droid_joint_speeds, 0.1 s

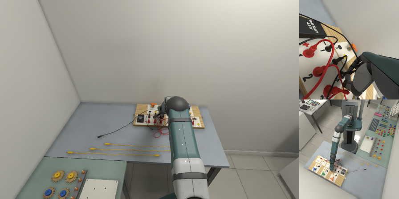R joints 21 68 71 -1 -15, 730 -247 38, 3 -18 -98, 99 -15 6, 1, tips 17 35 107, 18 55 109, 7 46 62. Torso joints 710. Base. Camera 19 142 873, 72 -29 -63, -37 -93 0

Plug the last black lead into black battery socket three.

[-0.01, 0.01, 0.00, 0.00, 0.00, 1.00, 0.000, 0.000, 0.000, 0.000, 0.000, 0.000, 0.000, 0.000, 0.000, 0.000, 0.000, 0.000, 0.00]
